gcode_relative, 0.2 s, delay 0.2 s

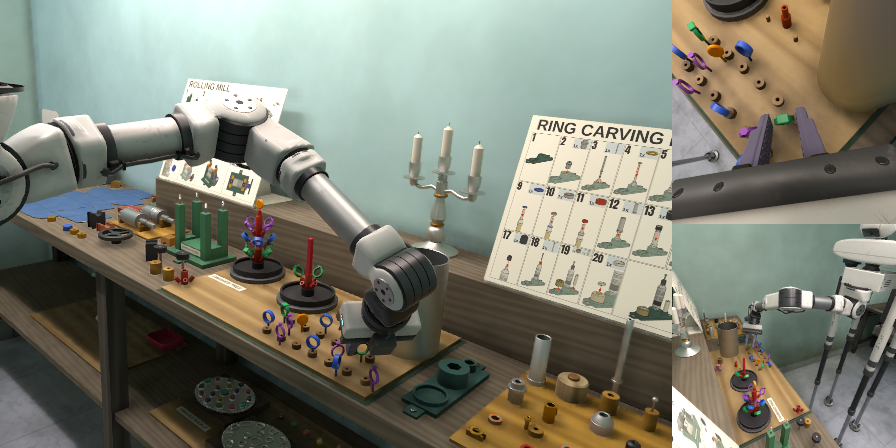R 663 -296 38, 43 48 -77, 75 -66 0, 29. Camera -34 -705 461, 80 54 -27, 58 -81 7

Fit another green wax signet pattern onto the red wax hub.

G91 G1 X0.3 Y0.9 Z8.0 A-0.5 B0.1 C1.0 S21.6
